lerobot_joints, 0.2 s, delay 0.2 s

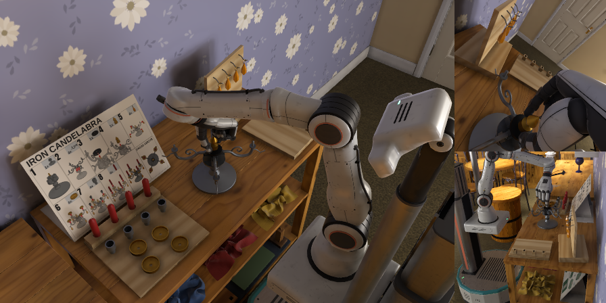R joints -16 11 98 -68 106 83, 557 0 175, -1 -1 -100, -8 -100 1, 16, tips 17 40 177, 27 92 178, 9 63 99, -14 58 88, -30 58 79. Torso joints 381. Base. Camera -103 727 1154, 44 -53 -72, -76 -65 1
{"j1.pos": -15.7, "j2.pos": 11.1, "j3.pos": 97.8, "j4.pos": -68.2, "j5.pos": 105.5, "j6.pos": 83.4, "grip.pos": 11, "thumb_x.pos": 16.6, "thumb_y.pos": 40.3, "thumb_z.pos": 176.8, "index_x.pos": 26.5, "index_y.pos": 91.5, "index_z.pos": 178.2, "middle_x.pos": 9.4, "middle_y.pos": 62.8, "middle_z.pos": 99.2, "ring_x.pos": -13.9, "ring_y.pos": 58.0, "ring_z.pos": 88.4, "little_x.pos": -30.3, "little_y.pos": 58.0, "little_z.pos": 78.8, "t1.pos": 381.3, "forward.pos": 0.0, "left.pos": 0.0, "turn_left.pos": 0.0}

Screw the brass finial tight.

{"j1.pos": -15.7, "j2.pos": 11.1, "j3.pos": 97.9, "j4.pos": -68.2, "j5.pos": 105.5, "j6.pos": 83.4, "grip.pos": 0, "thumb_x.pos": 4.9, "thumb_y.pos": 54.0, "thumb_z.pos": 175.8, "index_x.pos": 38.3, "index_y.pos": 78.6, "index_z.pos": 176.7, "middle_x.pos": 9.4, "middle_y.pos": 62.7, "middle_z.pos": 98.4, "ring_x.pos": -14.1, "ring_y.pos": 58.0, "ring_z.pos": 88.1, "little_x.pos": -30.5, "little_y.pos": 58.1, "little_z.pos": 77.9, "t1.pos": 381.3, "forward.pos": 0.0, "left.pos": 0.0, "turn_left.pos": 0.0}
